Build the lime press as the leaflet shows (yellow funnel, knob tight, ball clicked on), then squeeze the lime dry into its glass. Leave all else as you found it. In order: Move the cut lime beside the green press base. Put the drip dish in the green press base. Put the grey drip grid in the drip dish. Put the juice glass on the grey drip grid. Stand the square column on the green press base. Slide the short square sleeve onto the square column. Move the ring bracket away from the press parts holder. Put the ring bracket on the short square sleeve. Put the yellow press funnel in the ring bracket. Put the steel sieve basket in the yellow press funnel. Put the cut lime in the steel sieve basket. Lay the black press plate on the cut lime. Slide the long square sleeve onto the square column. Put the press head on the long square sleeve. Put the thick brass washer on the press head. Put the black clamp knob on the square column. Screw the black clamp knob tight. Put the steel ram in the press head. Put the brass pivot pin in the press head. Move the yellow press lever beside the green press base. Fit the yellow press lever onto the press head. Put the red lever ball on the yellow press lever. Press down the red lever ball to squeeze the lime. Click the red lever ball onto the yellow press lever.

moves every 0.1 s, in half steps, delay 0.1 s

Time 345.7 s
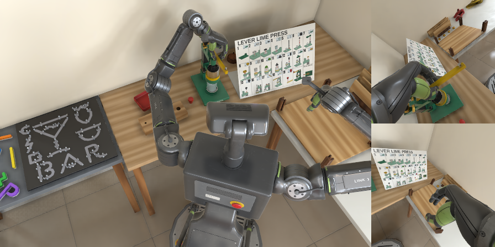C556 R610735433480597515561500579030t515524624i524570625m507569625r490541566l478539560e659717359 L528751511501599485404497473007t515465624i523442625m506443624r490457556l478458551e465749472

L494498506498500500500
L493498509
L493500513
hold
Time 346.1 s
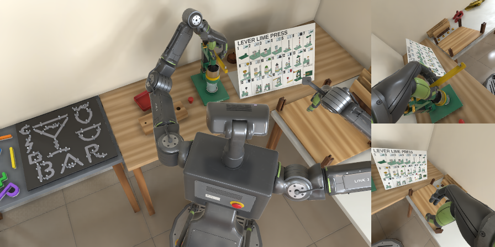C556 R610735433480597515561500579030t515524624i524570625m507569625r490541566l478539560e659717359 L528751512501598483403497474007t515465624i523442625m506443624r490457556l478458551e466748472

hold
L491500509
hold
hold
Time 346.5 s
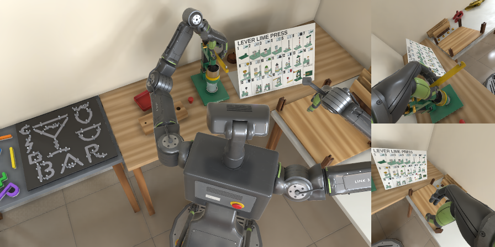C556 R610735432480597515561500579030t515524624i524570625m507569625r490541566l478539560e659717359 L528751512501598483403497475007t515464624i523442625m506443624r490457556l478458551e466748472

hold
L494500500
L496500496t497485496m500508497
hold
hold
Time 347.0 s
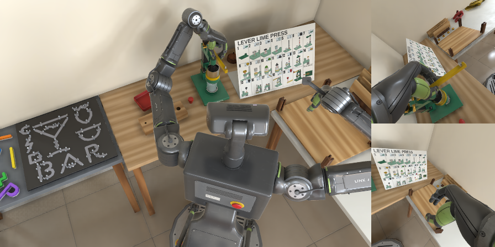C556 R610735433480597515561500579030t515524624i524570625m507569625r490541566l478539560e659717359 L528751512501599483403497474007t514465624i523442625m506443624r490457556l478458551e466748472

L498498500
hold
Lt499485494
hold
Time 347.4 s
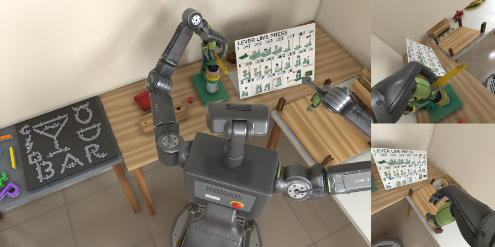C556 R610735433480597515561500579030t515524624i524570625m507569625r490541566l478539560e659717359 L528751512501599483403497474007t514464625i523442625m506443625r490457556l478458551e466748472

hold
hold
L498498500498498498500
L498496500496498498500
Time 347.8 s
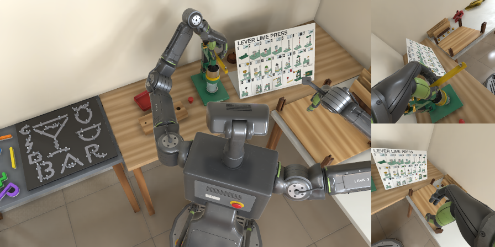C556 R610735433480597515561500579030t515524624i524570625m507569625r490541566l478539560e659717359 L528751512501599483403497474007t514464624i523442625m506443625r490457556l478458551e466748472

L498496500496500498500
L498496500496500498500
hold
L498498502498498498500
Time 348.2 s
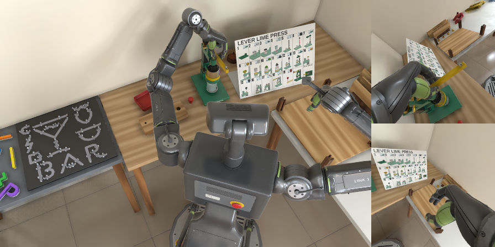C556 R610735433480597515561500579030t515524624i524570625m507569625r490541566l478539560e659717359 L529751512503598480404497474007t514465624i523442625m506443625r490457556l478458551e466748472

L496498504
L495498508
L495500510
L495500508
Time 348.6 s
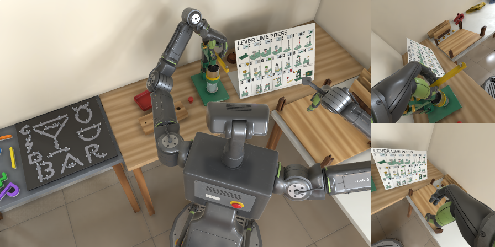C556 R610735433480597515561500579030t515524624i524570625m507569625r490541566l478539560e659717359 L529751513503598479404497473007t515464624i523442625m506443625r490457556l478458551e467748472

hold
hold
hold
hold
L496500496
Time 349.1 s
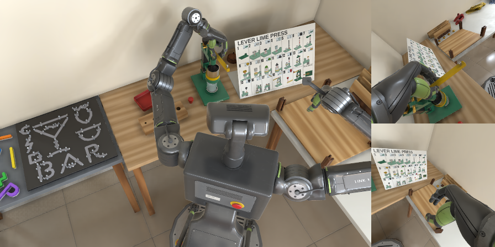C556 R610735433480597515561500579030t515524624i524570625m507569625r490541566l478539560e659717359 L529750513503598479404498473007t516464624i523441625m507443625r490457556l478458551e467748472

L497500490
L499500488
L501498488
L501496490
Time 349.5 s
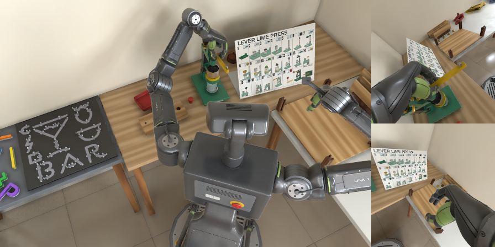C556 R610735433480597515561500579030t515524624i524570625m507569625r490541566l478539560e659717359 L529751512503598479404497473007t515464624i523441625m506443625r490457556l478458551e466749472

L500496494
Lt500485495m499509495
hold
hold
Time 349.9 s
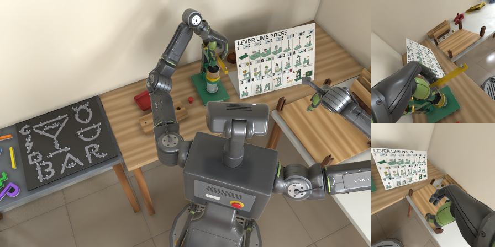C556 R610735433480597515561500579030t515524624i524570625m507569625r490541566l478539560e659717359 L529751511503598479404497473007t514465624i523442625m506443625r490457556l478458551e466749472

L498496496500498498500
hold
L500496496500496498500
L500496494500496498500
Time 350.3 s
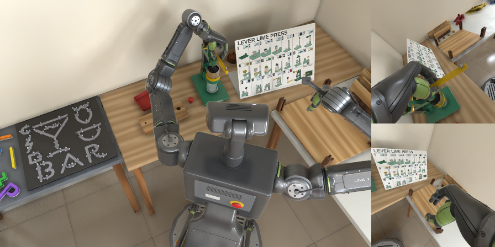C556 R610735433480597515561500579030t515524624i524570625m507569625r490541566l478539560e659717359 L529751511504598479404498472007t514465624i523442625m506443624r490457556l478458551e465749472

L500496494500496498500t501485496
L500496496502496496500
hold
L496498502t502484495
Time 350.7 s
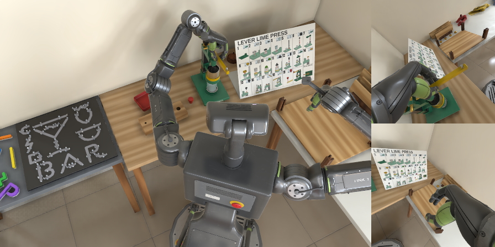C556 R610735433480597515561500579030t515524624i524570625m507569625r490541566l478539560e659717359 L530750510507598479405500469007t514465625i523442625m506443624r490457556l478458551e464751472

L496500504
L496500506
L496500506
L496498506
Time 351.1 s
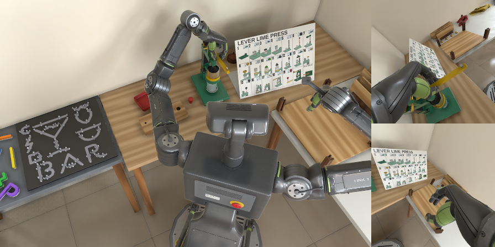C556 R610735433480597515561500579030t515524624i524570625m507569625r490541566l478539560e659717359 L529751511507598480405501468007t514465625i523442625m506443624r490457556l478458551e464751472

L496498504
hold
hold
hold
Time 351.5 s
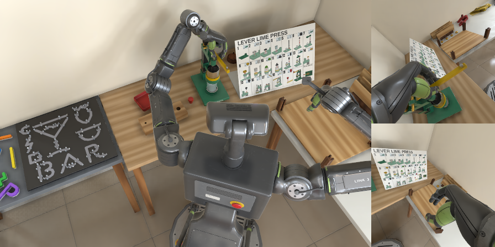C556 R610735433480597515561500579030t515524624i524570625m507569625r490541566l478539560e659717359 L529751512507598480405501469007t515465625i523442625m506443624r490457556l478458551e465750472

hold
L499498492
L501498488
L503498490
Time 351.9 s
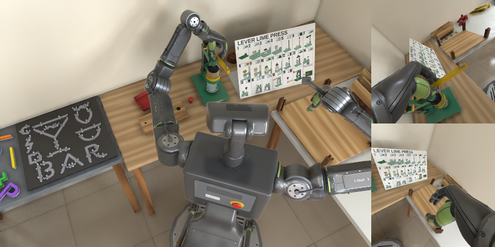C556 R610735433480597515561500579030t515524624i524570625m507569625r490541566l478539560e659717359 L529751511507598480405501468007t515465625i523442625m506443624r490457556l478458551e464750472

L503498492
L504498494
hold
hold
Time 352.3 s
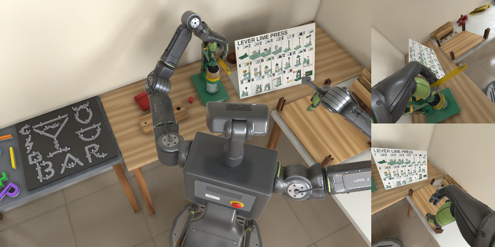C556 R610735433480597515561500579030t515524624i524570625m507569625r490541566l478539560e659717359 L530751510507598480405501468007t515465625i523442625m506443624r490457556l478458551e464751472

L498496498
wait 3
L496498502
L494500506
L495500508t501483494m500507497
L497500508
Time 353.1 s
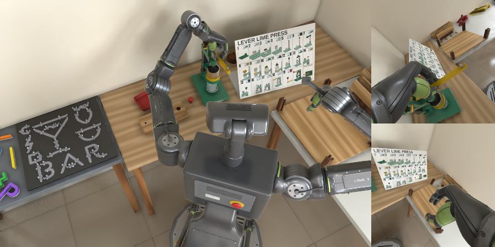C556 R610735433480597515561500579030t515524624i524570625m507569625r490541566l478539560e659717359 L530751511507598480405501468007t515465625i523442625m506443624r490457556l478458551e464751472

L497498508
L496498506
L496498502
hold
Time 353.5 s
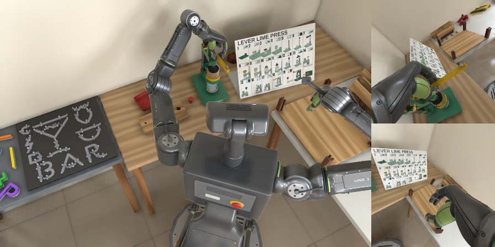C556 R610735433480597515561500579030t515524624i524570625m507569625r490541566l478539560e659717359 L529751513507598480405501469007t515465625i523442625m506443624r490457556l478458551e465750472

hold
hold
hold
L498498500498500502500
L498498502498502504500
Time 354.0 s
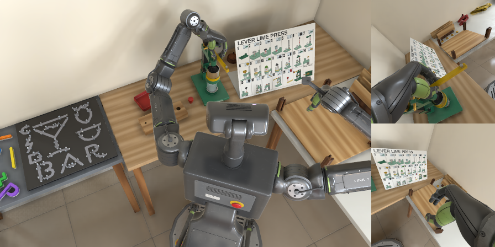C556 R610735433480597515561500579030t515524624i524570625m507569625r490541566l478539560e659717359 L529751513507598479405500468007t515465625i523442625m506443624r490457556l478458551e465750472

L498496502498502504500
L496498502498502504500
L496498500498502504500
L498498500498502504500
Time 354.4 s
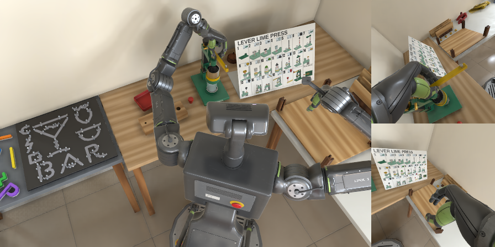C556 R610735433480597515561500579030t515524624i524570625m507569625r490541566l478539560e659717359 L528752514503597478405497470007t515465625i523442625m506443624r490457556l478458551e467748472

L498498502498502504500
L496498504
L495498508500502502500
L495500510
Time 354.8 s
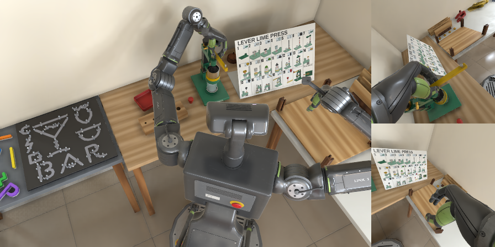C556 R610735433480597515561500579030t515524624i524570625m507569625r490541566l478539560e659717359 L528752515501597477404494471007t515465625i523442625m506443624r490457556l478458551e469747473

L496502506504500502500
L498502500508500501500
L498502496510500503500
L498500496510500503500
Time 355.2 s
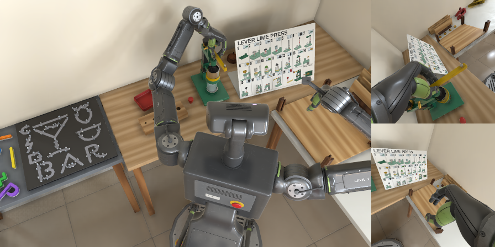C556 R610735433480597515561500579030t515524624i524570625m507569625r490541566l478539560e659717359 L527753517499598481404493472007t515465625i523442625m506443624r490457556l478458551e469746473

L500502496510500503500
L500502496510500503500
L500502496510500503500
L498502496508500503500
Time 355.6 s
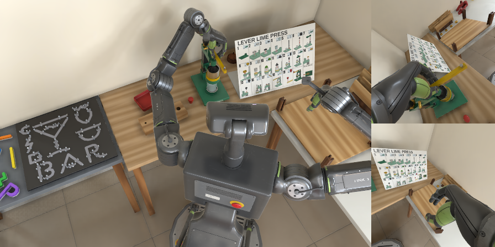C556 R610735433480597515561500579030t515524624i524570625m507569625r490541566l478539560e659717359 L527753517496599488405493471007t515465625i523442625m506443624r490457556l478458551e467748472

L498502496508500501500
L498500496508500501500
hold
L500498498
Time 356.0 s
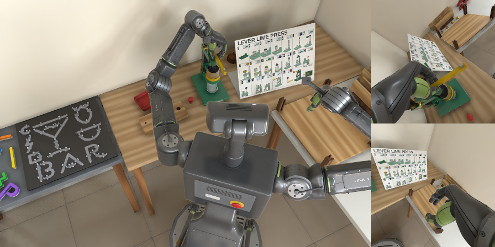C556 R610735433480597515561500579030t515524624i524570625m507569625r490541566l478539560e659717359 L527754516494600494405493471007t515465625i523442625m506443625r490457556l478458551e465749472

Lt502484494m499508496
hold
hold
Lt501491498i500503499m500504499
